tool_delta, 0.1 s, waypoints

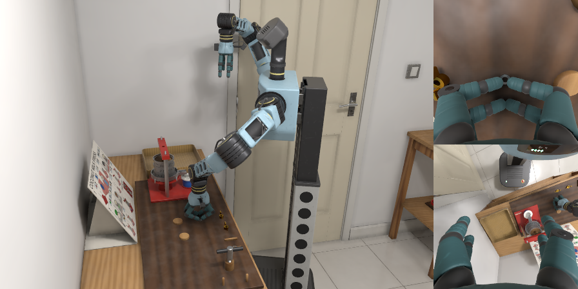R 45 441 1837, 0 100 0, -13 0 -99, 112, tips 19 -66 131, 19 66 131, -19 66 131, -19 -66 131. L -64 962 1426, 0 100 0, -98 0 -22, 5, tips 19 9 109, 19 -11 110, -19 -7 108, -19 7 108. Base. Camera 967, 0 40 92, 100 -1 0

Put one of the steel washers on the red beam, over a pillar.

R499500500500500500500 L469503430500500500495t500497498i500504498m500500499r500499499 B500500500
